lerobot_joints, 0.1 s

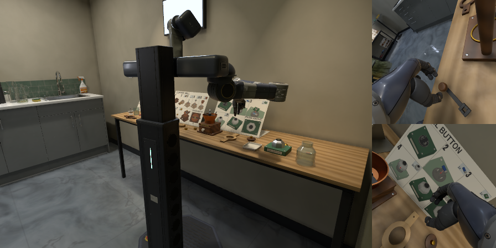R joints 33 85 -87 93 55 -70 55, 568 -89 165, 1 1 -100, 99 15 1, 39, tips 15 18 124, 24 71 125, 6 72 125, -10 40 66, -22 39 60. L joints 45 58 -30 48 -12 -105 92, 471 601 71, 0 0 -100, 55 -84 0, 41, tips 14 -18 124, 24 -75 125, 6 -75 125, -10 -40 66, -22 -39 59. Torso joints 539. Base. Camera -741 -614 473, 78 57 -27, 59 -81 -3
{"right_j1.pos": 33.5, "right_j2.pos": 85.2, "right_j3.pos": -86.9, "right_j4.pos": 93.3, "right_j5.pos": 55.2, "right_j6.pos": -69.8, "right_j7.pos": 55.5, "right_grip.pos": 41, "right_thumb_x.pos": 15.2, "right_thumb_y.pos": 17.5, "right_thumb_z.pos": 124.4, "right_index_x.pos": 23.5, "right_index_y.pos": 71.3, "right_index_z.pos": 125.3, "right_middle_x.pos": 6.4, "right_middle_y.pos": 71.8, "right_middle_z.pos": 125.2, "right_ring_x.pos": -10.0, "right_ring_y.pos": 40.0, "right_ring_z.pos": 66.5, "right_little_x.pos": -21.6, "right_little_y.pos": 39.1, "right_little_z.pos": 59.8, "left_j1.pos": 45.4, "left_j2.pos": 58.2, "left_j3.pos": -30.4, "left_j4.pos": 47.7, "left_j5.pos": -11.6, "left_j6.pos": -104.6, "left_j7.pos": 91.6, "left_grip.pos": 43, "left_thumb_x.pos": 14.5, "left_thumb_y.pos": -18.4, "left_thumb_z.pos": 123.9, "left_index_x.pos": 23.6, "left_index_y.pos": -74.9, "left_index_z.pos": 125.3, "left_middle_x.pos": 6.2, "left_middle_y.pos": -74.7, "left_middle_z.pos": 125.0, "left_ring_x.pos": -9.9, "left_ring_y.pos": -40.0, "left_ring_z.pos": 65.7, "left_little_x.pos": -21.6, "left_little_y.pos": -39.5, "left_little_z.pos": 59.1, "t1.pos": 538.9, "forward.pos": 0.0, "left.pos": 0.0, "turn_left.pos": 0.0}

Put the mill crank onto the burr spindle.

{"right_j1.pos": 35.2, "right_j2.pos": 83.8, "right_j3.pos": -87.9, "right_j4.pos": 93.4, "right_j5.pos": 54.7, "right_j6.pos": -68.2, "right_j7.pos": 53.9, "right_grip.pos": 40, "right_thumb_x.pos": 15.2, "right_thumb_y.pos": 21.5, "right_thumb_z.pos": 124.4, "right_index_x.pos": 23.7, "right_index_y.pos": 72.2, "right_index_z.pos": 124.4, "right_middle_x.pos": 6.4, "right_middle_y.pos": 72.8, "right_middle_z.pos": 125.2, "right_ring_x.pos": -10.8, "right_ring_y.pos": 40.0, "right_ring_z.pos": 66.1, "right_little_x.pos": -21.2, "right_little_y.pos": 39.9, "right_little_z.pos": 59.6, "left_j1.pos": 45.0, "left_j2.pos": 58.7, "left_j3.pos": -30.2, "left_j4.pos": 46.7, "left_j5.pos": -11.6, "left_j6.pos": -104.7, "left_j7.pos": 92.1, "left_grip.pos": 44, "left_thumb_x.pos": 14.6, "left_thumb_y.pos": -18.4, "left_thumb_z.pos": 123.9, "left_index_x.pos": 23.6, "left_index_y.pos": -75.4, "left_index_z.pos": 125.0, "left_middle_x.pos": 6.5, "left_middle_y.pos": -75.4, "left_middle_z.pos": 125.0, "left_ring_x.pos": -9.9, "left_ring_y.pos": -40.1, "left_ring_z.pos": 65.8, "left_little_x.pos": -21.1, "left_little_y.pos": -39.7, "left_little_z.pos": 58.3, "t1.pos": 539.0, "forward.pos": 0.2, "left.pos": 0.0, "turn_left.pos": 0.0}
